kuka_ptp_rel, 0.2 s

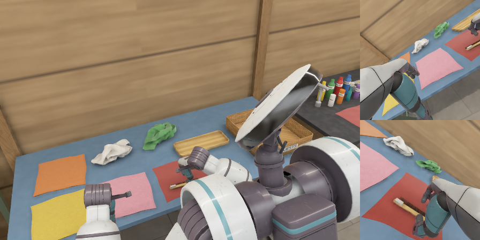R joints 47 13 -42 114 0 -97 45, 645 27 849, 0 0 -100, 100 -4 0, 23, tips 24 28 134, 25 88 135, 9 54 93. L joints 13 40 24 136 44 -92 14, 501 426 957, 0 0 -100, -100 0 0, 119, tips 21 14 152, 30 -130 154, 6 -130 154. Torso joints 480. Base. Camera -342 420 1898, 78 -30 -55, -38 -92 -4

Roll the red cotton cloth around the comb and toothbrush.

R: PTP_REL {A1 0.43, A2 1.59, A3 0.70, A4 1.55, A5 3.69, A6 0.98, A7 -3.65}
R: GRIP(23.5)
L: PTP_REL {A1 0.07, A2 0.02, A3 -0.09, A4 0.04, A5 -0.05, A6 -0.05, A7 0.07}
